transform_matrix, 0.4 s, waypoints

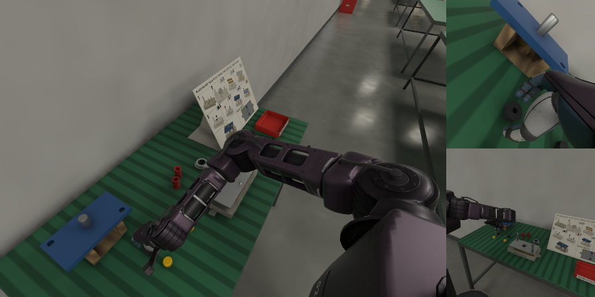R 512 -42 823, 0 0 -100, 100 -5 0, 47, tips 13 10 105, 20 69 106, 5 69 105, -8 34 55, -18 33 50. Base. Camera 231 115 1493, 28 -67 -69, -90 -43 5
matrix: 0.054 0.999 -0.002 0.512 0.999 -0.054 0.002 -0.042 0.002 -0.002 -1.000 0.823; gripper: 0.047; thumb: 0.013 0.010 0.105; index: 0.020 0.069 0.106; middle: 0.005 0.069 0.105; ring: -0.008 0.034 0.055; little: -0.018 0.033 0.050
base: 0.000 0.000 0.000

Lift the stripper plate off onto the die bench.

matrix: 0.053 0.999 -0.002 0.483 0.999 -0.053 0.001 -0.160 0.001 -0.002 -1.000 0.909; gripper: 0.052; thumb: 0.013 0.007 0.105; index: 0.020 0.072 0.106; middle: 0.005 0.072 0.105
